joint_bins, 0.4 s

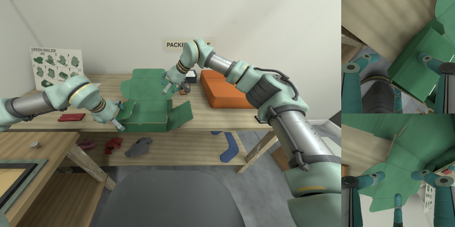R joints 95 17 -78 71 -112 84 113, 647 22 143, 28 47 -84, -20 88 43, 62, tips 0 -39 141, 34 19 141, -34 19 141. L joints 92 57 -83 126 -143 106 18, 495 262 70, 44 1 -90, 86 -31 41, 97, tips 0 57 146, 48 -28 147, -49 -29 146. Torso joints 196. Base. Head 0 42. Camera 109 1 458, 74 0 -67, 0 -100 0

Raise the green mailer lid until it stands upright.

90 128 171 71 173 83 37 112 128 128 128 128 128 128 128 128 128 128 128 128 128 128 128 128 170 128 128 128 128 128 128 128 128 128 128 128 128 128 128 128
